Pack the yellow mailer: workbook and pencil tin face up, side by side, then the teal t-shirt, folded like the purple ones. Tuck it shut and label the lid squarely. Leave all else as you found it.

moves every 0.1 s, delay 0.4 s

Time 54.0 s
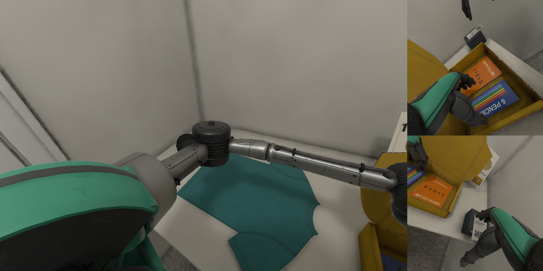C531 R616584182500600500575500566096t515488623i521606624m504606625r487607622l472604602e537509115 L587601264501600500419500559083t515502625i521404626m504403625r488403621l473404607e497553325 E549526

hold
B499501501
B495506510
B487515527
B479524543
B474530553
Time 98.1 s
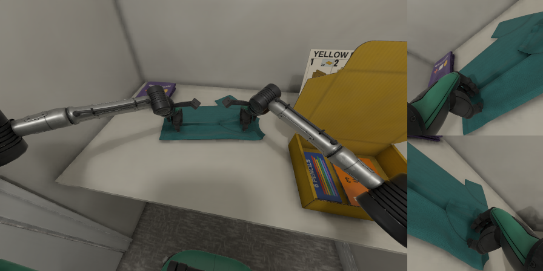C547 R536609361500600499506501600018t515529625i521563626m504562626r488564621l472566610e582572266 L470610362500600499497499400019t515470624i521436626m504436625r488435622l472433609e398548291 E511539

Rt500499500r500499500 Lt500498500i500501500m500501500
Rt500496502i500502501
R500502500t500502500i500499500 L500501500
R500504500t501510497i499495498m500498499 L500504499
R500507499t500501500i500501500m500501500 L500507499
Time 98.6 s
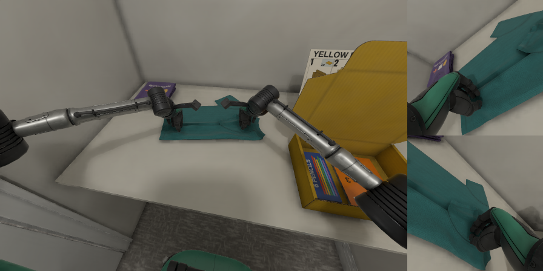C547 R535610361500600499506501600005t515537623i521556625m504558625r488559621l472561609e582572266 L470611362500600499497499400006t515463624i521443625m504441625r488441622l472439609e399548291 E511539

R500508499 L500507499
R500506496t499495502 L500505497
R499502493 L500503494
R499500490 L500501492
R500500489500501500500 L500500491500501500500
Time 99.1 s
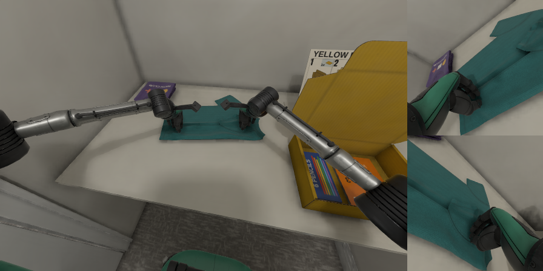C547 R535612361500600499506501600002t516539623i521556625m504558625r488558621l472561609e582573266 L470613362500600499497499400008t515464624i521442626m504441625r488441622l472439609e399549291 E511539

R500500490 L499500491i501500499
R499500490 L500500492
R499500490500501500500 L500500492
R500500490e507500496 L500500491500501500500m500501500
R500500490 L500500491
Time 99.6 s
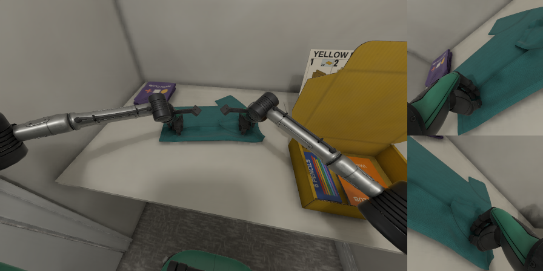C547 R535613356500600499507501600008t515536624i521558625m504559625r488558621l472561609e584575263 L470614358500600499497499400008t515464624i521442626m504441625r488441622l472439609e397549289 E511539

R499500490 L500500492500501500500
R499500490500501500500 L500500492e497496498
R499499490 L500500491499501500500
R499500491 L500499492i499500501
R500500492 L499500494
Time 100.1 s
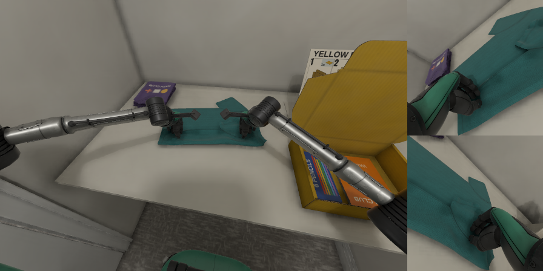C547 R535613351500600499508501600008t515536624i521558625m504559625r488558621l472561609e587576260 L470614354500600499496499400007t515464624i522442625m504442625r488441622l472439609e395549288 E511539

R500500494500501500500 L499500495
R500500496 L500500496
Lm499500499
Li500500499
Li501500499
